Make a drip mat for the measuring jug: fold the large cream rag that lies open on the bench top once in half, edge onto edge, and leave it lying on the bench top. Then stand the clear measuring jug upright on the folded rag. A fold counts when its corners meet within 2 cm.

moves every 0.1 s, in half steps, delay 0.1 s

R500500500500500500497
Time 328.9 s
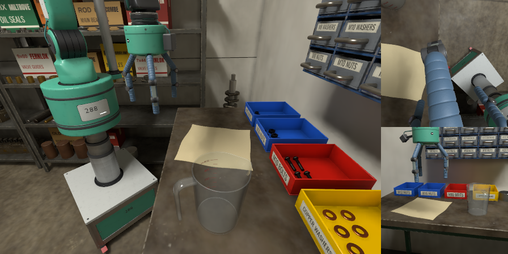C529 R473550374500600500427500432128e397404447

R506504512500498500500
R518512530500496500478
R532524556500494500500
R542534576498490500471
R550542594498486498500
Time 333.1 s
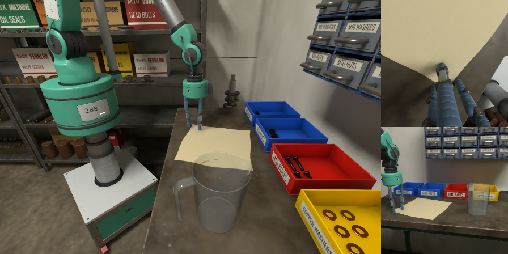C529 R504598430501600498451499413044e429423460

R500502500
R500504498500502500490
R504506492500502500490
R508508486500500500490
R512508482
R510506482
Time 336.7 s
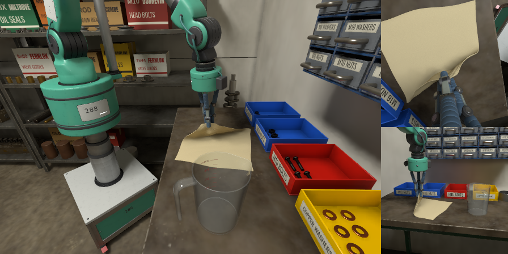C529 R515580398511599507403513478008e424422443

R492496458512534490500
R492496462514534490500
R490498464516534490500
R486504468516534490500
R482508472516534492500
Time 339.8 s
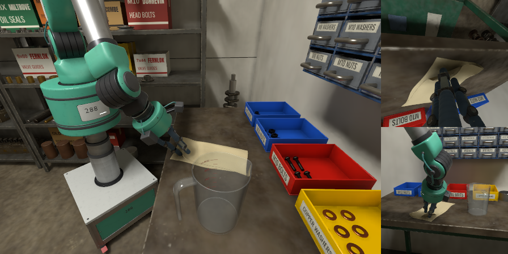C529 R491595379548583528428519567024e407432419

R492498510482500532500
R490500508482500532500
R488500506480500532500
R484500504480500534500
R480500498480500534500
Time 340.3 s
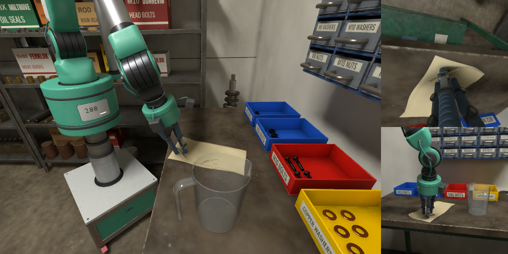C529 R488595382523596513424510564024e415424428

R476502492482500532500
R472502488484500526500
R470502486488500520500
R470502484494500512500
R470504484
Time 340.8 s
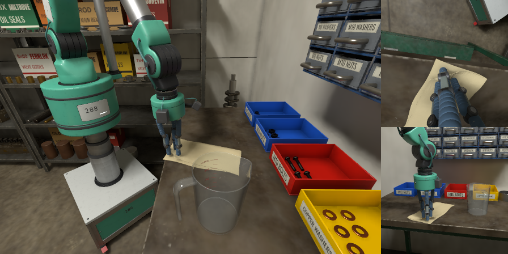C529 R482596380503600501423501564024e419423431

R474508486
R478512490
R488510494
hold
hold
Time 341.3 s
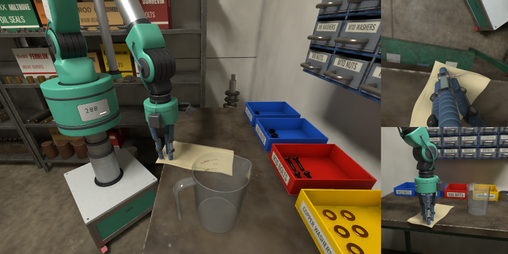C529 R477598376500600500423500564024e418423429

hold
hold
R500482500
R502460500500500500511
R512438498
R522432496500500502521
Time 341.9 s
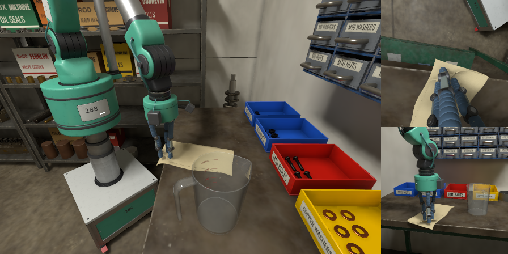C529 R477593376501600500423500564024e416420432

R528434494
R528444494500500500526
R522460496
R518470496
R510482498
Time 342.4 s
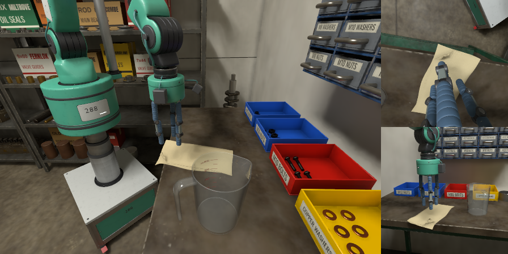C529 R483579375500600500423500564050e414415435

hold
hold
hold
hold
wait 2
R518504500500496500490
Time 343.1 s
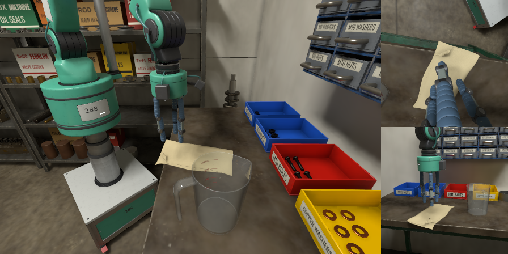C529 R484577375500600500423500564050e414415435

R538510498500492500473
R562518498500488500500
R578520498500482500467
R586520500500478500500
R590522500500478500500
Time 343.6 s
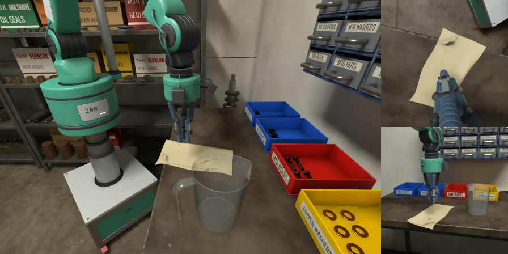C529 R495580374500600500418500557013e422420433

R588526500500478498500
R584532498500482498500
R574538496498488498500
R560544496
R540548500
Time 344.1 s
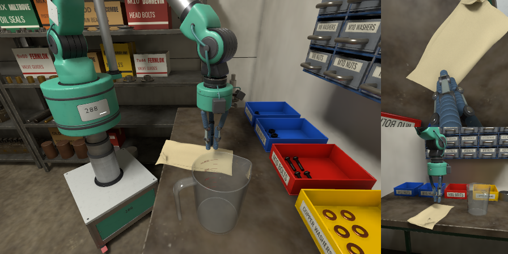C529 R519589374499600500409499542013e439436430

R524544498
R512534498
R506524498
R502512500
R500502500
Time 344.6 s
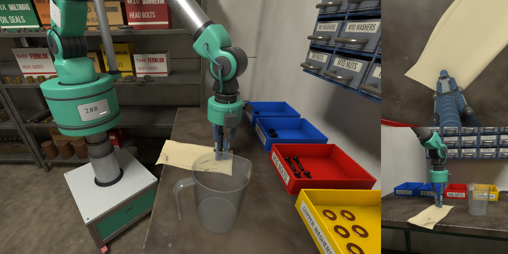C529 R524598373500600500409500542012e443442428

hold
hold
hold
hold
R514502496
R530502492
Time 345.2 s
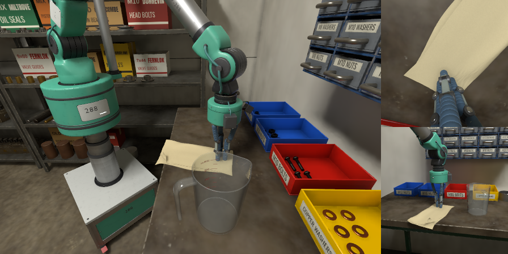C529 R524598373500600499409500542013e443442428

R542502490
R546502488
R550502488
R550504488
R542504490
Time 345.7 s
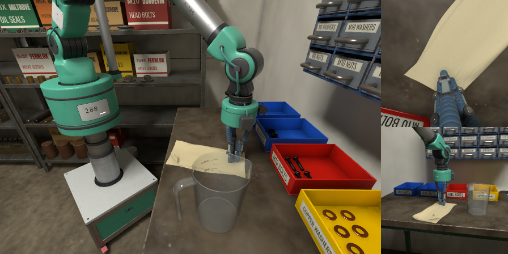C529 R536598370500600500409500542012e449450427

R532500492
R518482496
R502458500500500500500
R478432502502496502500
R452426506504490508500
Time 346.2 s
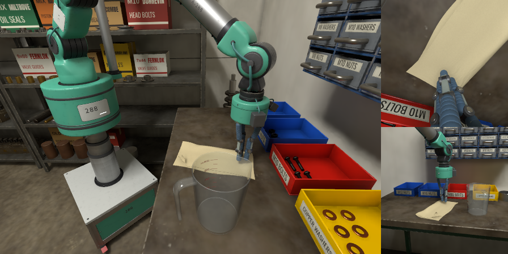C529 R540593369500600500409500542013e450451427

R428446508506480514500
R414466510508474520500
R410482510508472524500
R414488510508470524500
R416490510508472522500
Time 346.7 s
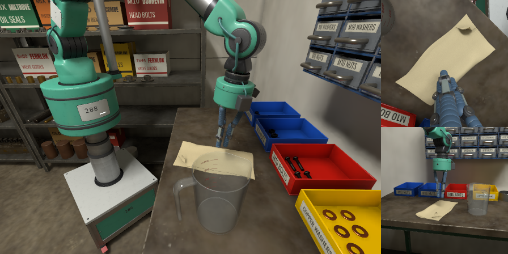C529 R521582371486599503404485523013e443439428

R416492510508474522500
R424494510506478520500
R432498514504482516500
R446502512504488510500
R458502508
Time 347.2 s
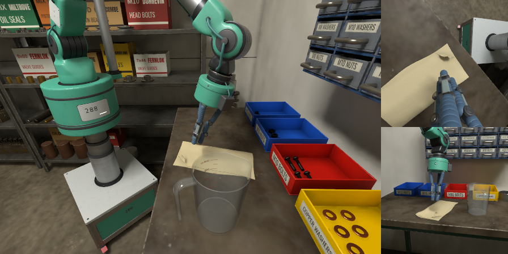C529 R500581375470595504405470502013e438434430

R478502504
R492502502500500502500
hold
hold
R500514502498500502500
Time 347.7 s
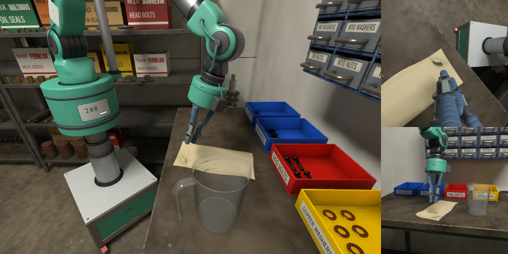C529 R498582375469595504405469501013e437433430

R498532504
R498548506498498504500
R498550504
R498548504
R498542502
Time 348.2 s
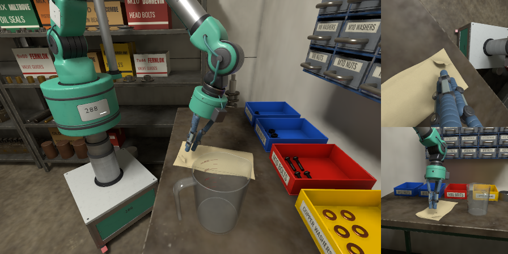C529 R497592376467594503406467501013e442440429

R498530500
R500522500498500500506
R500510500
R500504500500500500500
hold
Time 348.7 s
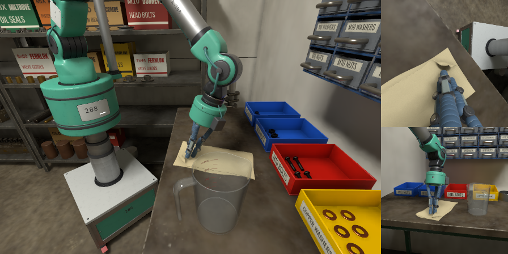C529 R497597376467594502406467501012e443442428

hold
hold
R496502502500500500506
R494502502504500494500
R492502500506500486506
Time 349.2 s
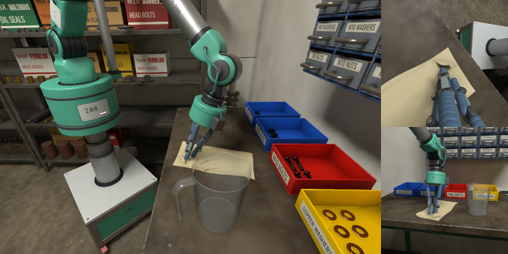C529 R497597376467594503406467501023e443442428

R490500498506500484500
R492498500504500484505
R492500500504500486500
R490500498504500488505
R492500500502498490500
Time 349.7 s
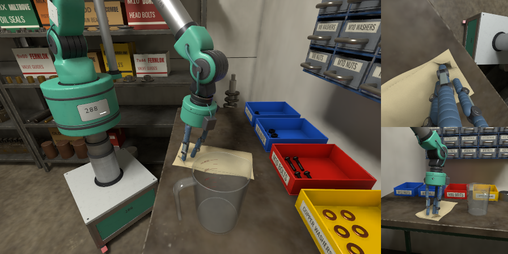C529 R495597376481598507402481500041e435436426

R492500500502498490505
R492500500500500492500
R492500498500500492506
R492502500500500494500
R492502500500500494505
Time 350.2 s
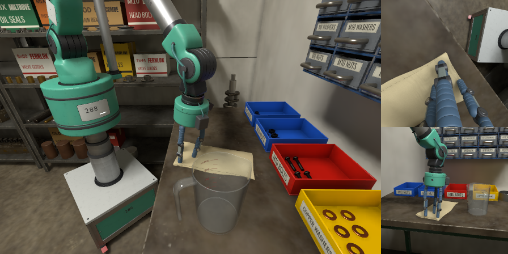C529 R493597376488599507401488499054e432433427

R492502500500500494500
R492500500500500494500
R492500500498500496500
R494502500498500496500
R494502502
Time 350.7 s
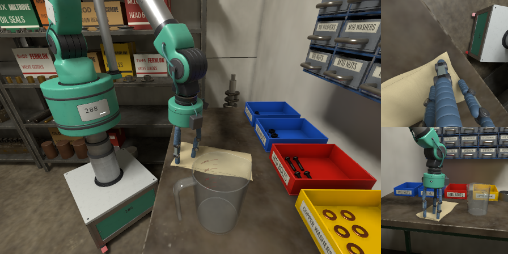C529 R491597376493600506400493499060e428431427

hold
hold
hold
hold
R500482500
R500462498500500498497
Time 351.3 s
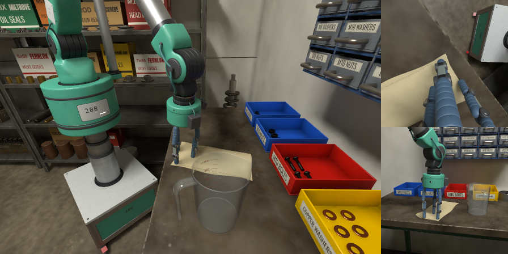C529 R491597376493600506400493499060e428430427

R502442496496498496497
R500436494494496494500
R500436492494494494500
R498444492494496494492
R500458492496496494500
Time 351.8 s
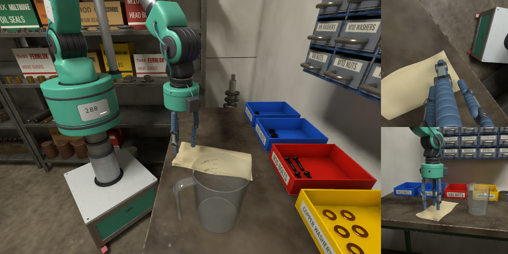C529 R491583375498600502400498496054e420420433

R500468496
R498482496
hold
hold
R502498500498500500500
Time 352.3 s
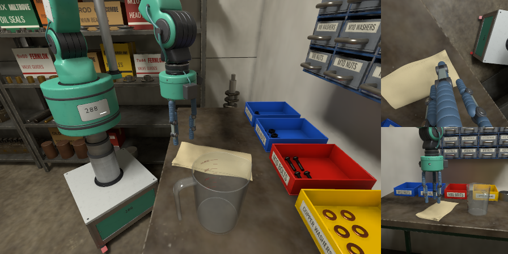C529 R490577374500600501400500495050e418418434

hold
hold
R504482492500496500500
R510462482500492500500
R518438468498484500500
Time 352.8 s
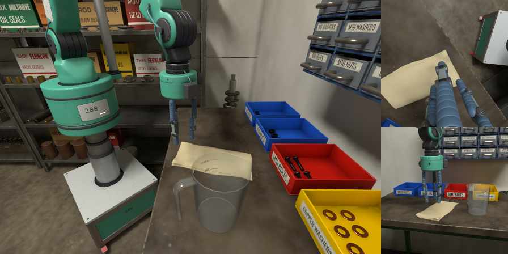C529 R491575373500600500400500493050e417416435

R524430458496478502500
R534426444496472502500
R540428432496468502500
R548444420496468502500
R552460416494470502500
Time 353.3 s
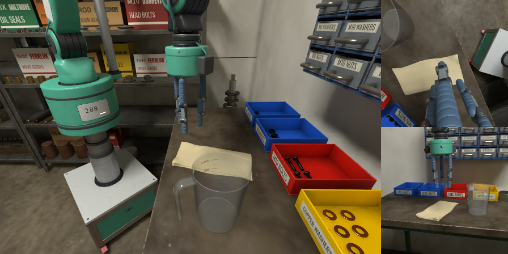C529 R499557359499600497404499471050e419416431

R550478416494474500500
R546492422496478500500
R540500434496486500500
R536506444
R526504458
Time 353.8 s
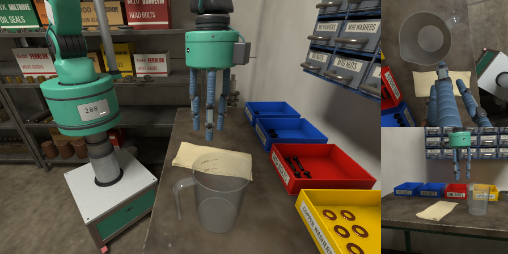C529 R510554341499600494411496454050e425425423

R518502468
R510502484
hold
hold
hold
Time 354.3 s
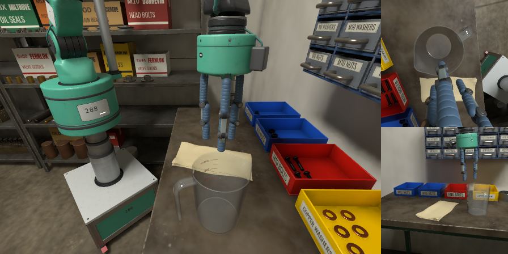C529 R514554334499600493412496453050e429430419

R498516502
R498532506
R498550508
R498554506500500498500
R498552504
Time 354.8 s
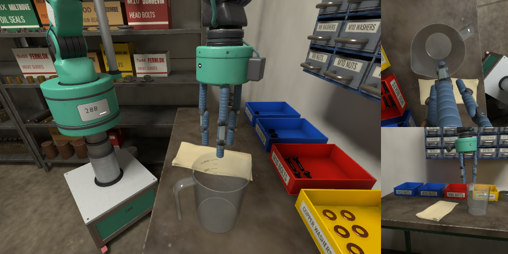C529 R514562335499600493412496453050e430433418

R498548500
R500536500
R500526500
R500512500
hold
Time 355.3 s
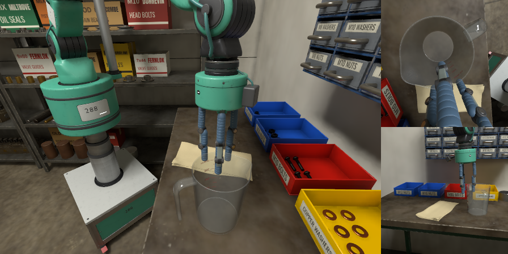C529 R514572335500600493412497453050e431437416

R500500500
R500498500500500500460
R500500500500500500460
R500500500500500500460
hold
R500498500500500500464
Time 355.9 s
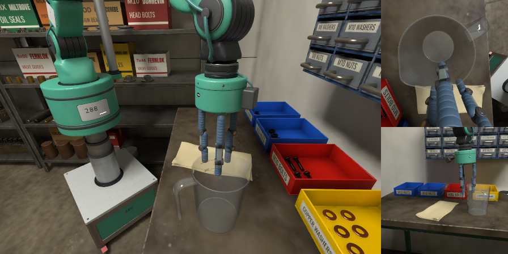C529 R514572335500600493412497453042e431437416

hold
hold
hold
hold
hold
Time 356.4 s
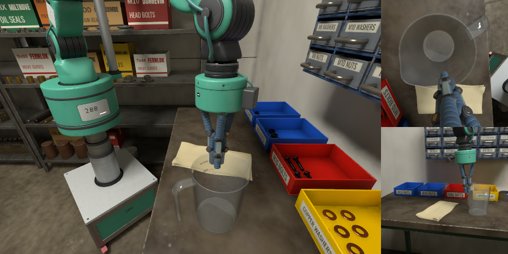C529 R514572335500600493412497453007e431437416

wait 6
R500476506
R500452514
R502432536
R504432562
R506448588
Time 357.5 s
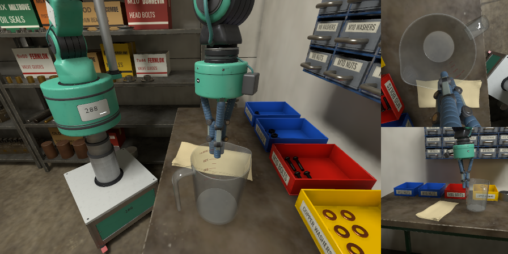C529 R514563340500600493412497453006e428429422

R506466602
R506490610
R508498612
R508502610
R506508602
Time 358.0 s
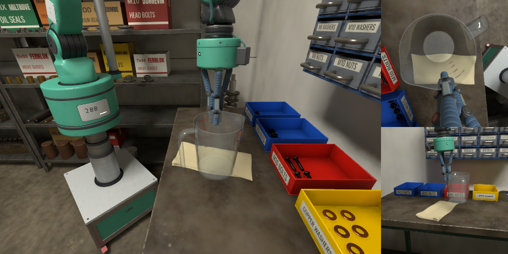C529 R516557364500600493412497453006e426420435

R504520586
R504524570
R502530548
R502526528
R500516512
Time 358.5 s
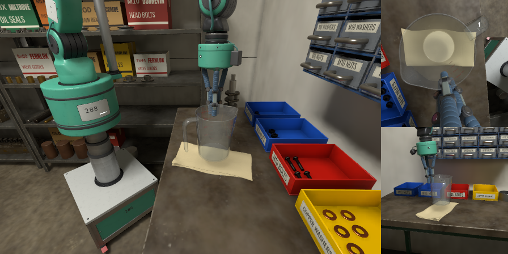C529 R517563385500600493412497453006e427417445

hold
hold
hold
R498506500
R496516500
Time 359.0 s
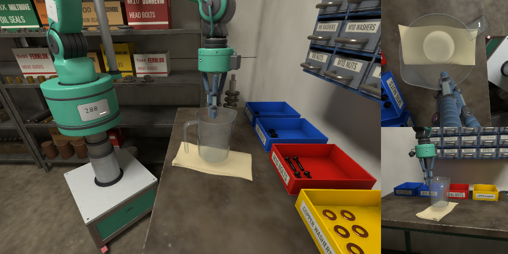C529 R517565386500600493412497453006e427417445

R496522500
R498522500
R498520502
R498516502
R500508500
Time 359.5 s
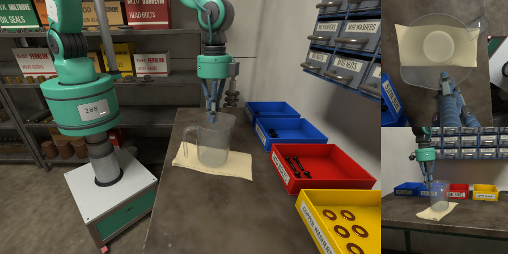C529 R517570386500600494412497453006e429420443

hold
hold
hold
R500500500500500500536
hold
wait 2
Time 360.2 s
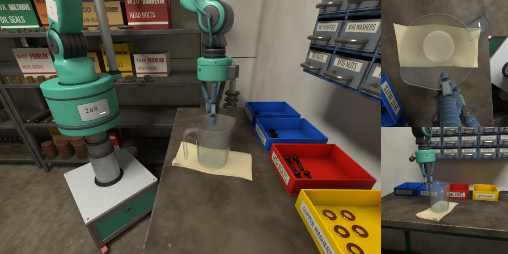C529 R517571386500600493412497453008e429420443

hold
hold
hold
hold
R498490500
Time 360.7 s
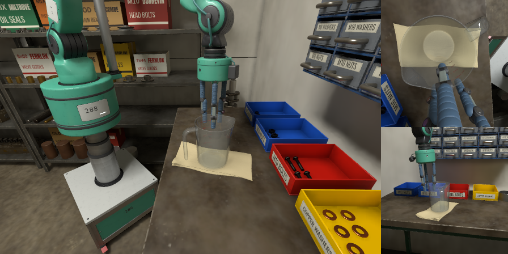C529 R517571386500600493412497453042e429420443

R498472500
R500448500
R500430500
R500420500500500500523
R500418500
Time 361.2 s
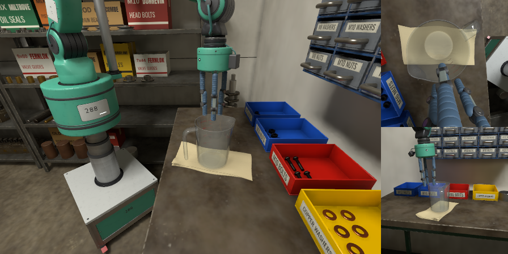C529 R517560386500600493412497453042e424414446

R502424500500500502539
R500436500
R498450500500500500540
R498462500500500500520
R500474502
